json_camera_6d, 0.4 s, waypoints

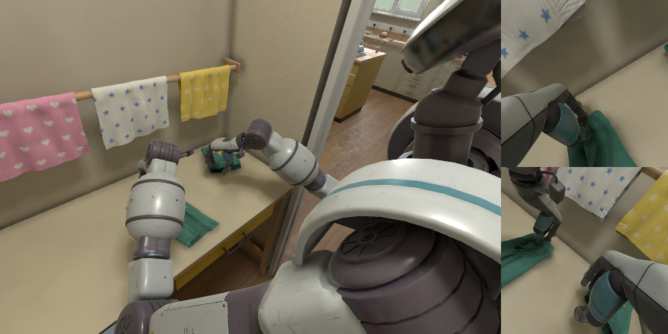R -133 0 1009, -24 72 65, -82 -51 25, 46, tips 21 25 153, 30 91 155, 6 91 155. L -361 75 937, -12 78 61, 77 46 -44, 0, tips 22 -47 154, 31 -67 155, 4 -59 154. Base. Camera 1526, 12 -78 -61
{"right": {"position": [-0.133, 0.000, 1.009], "rotation": [-0.512, 0.475, -0.716, -0.824, -0.506, 0.254], "gripper": 0.046, "thumb": [0.021, 0.025, 0.153], "index": [0.030, 0.091, 0.155], "middle": [0.006, 0.091, 0.155]}, "left": {"position": [-0.361, 0.075, 0.937], "rotation": [0.632, -0.414, 0.656, 0.766, 0.464, -0.445], "gripper": 0.000, "thumb": [0.022, -0.047, 0.154], "index": [0.031, -0.067, 0.155], "middle": [0.004, -0.059, 0.154]}, "base": [0.000, 0.000, 0.000]}

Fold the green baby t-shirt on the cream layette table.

{"right": {"position": [-0.133, 0.003, 1.010], "rotation": [-0.512, 0.476, -0.716, -0.825, -0.505, 0.254], "gripper": 0.046, "thumb": [0.021, 0.024, 0.153], "index": [0.030, 0.090, 0.155], "middle": [0.006, 0.091, 0.155]}, "left": {"position": [-0.361, 0.078, 0.939], "rotation": [0.631, -0.414, 0.656, 0.766, 0.464, -0.445], "gripper": 0.000, "thumb": [0.026, -0.087, 0.134], "index": [0.028, -0.041, 0.142], "middle": [0.007, -0.048, 0.148]}, "base": [0.000, 0.000, 0.000]}
